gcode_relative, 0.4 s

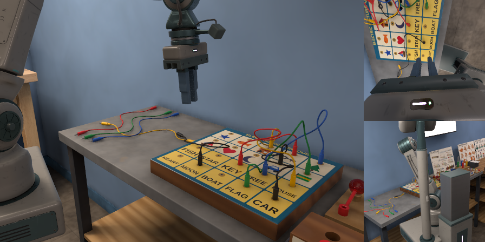R 472 -168 1026, 4 -9 -99, -92 -39 0, 16. Base. Camera 96 -759 1222, 48 81 -34, 86 -51 0

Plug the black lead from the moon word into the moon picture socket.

G91 G1 X7.7 Y13.8 Z0.0 A2.5 B1.4 C-1.0 S24.2
